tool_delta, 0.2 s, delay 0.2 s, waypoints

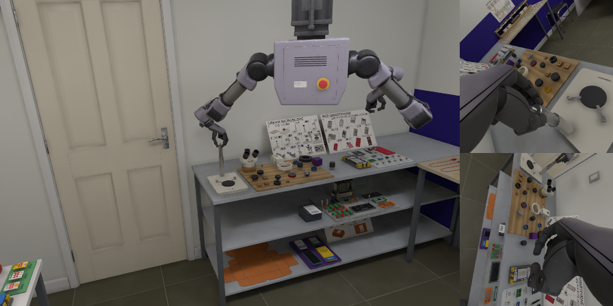R 778 426 1807, 32 91 27, -92 23 33, 4, tips 15 33 108, 22 60 109, 5 44 74, -11 40 66, -27 38 59. L -90 631 1968, 0 100 0, -100 0 8, 17, tips 15 -30 124, 22 -60 125, 5 -64 125, -12 -43 56, -28 -40 51. Base. Camera 1639, -2 33 94, 100 5 0

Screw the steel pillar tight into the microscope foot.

R501500500500500500501t500499500i500500500m500500499r500500500l500500499 L499500500499499466503t500502500i500498500m500498500r500500500l500500500 B500500500
